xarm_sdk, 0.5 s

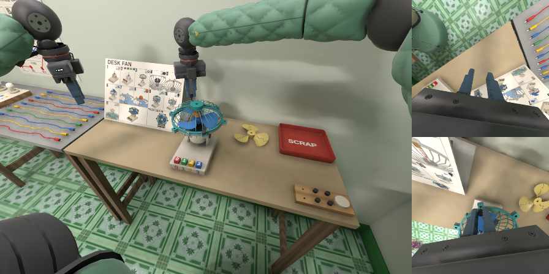R 705 318 200, 0 -1 -100, 57 -82 0, 12. L 459 604 246, 0 0 -100, 65 76 0, 28. Camera 139 39 509, 71 27 -65, 36 -93 0
right.set_servo_cartesian([704.6, 317.7, 200.3, 179.7, 0.2, 35.1])
right.set_gripper_position(95)
left.set_servo_cartesian([458.9, 603.8, 246.4, -179.9, 0.2, 139.5])
left.set_gripper_position(219)

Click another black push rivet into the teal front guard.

right.set_servo_cartesian([703.9, 316.5, 189.5, 179.7, 0.2, 35.0])
right.set_gripper_position(3)
left.set_servo_cartesian([459.0, 603.5, 246.5, -180.0, 0.3, 139.4])
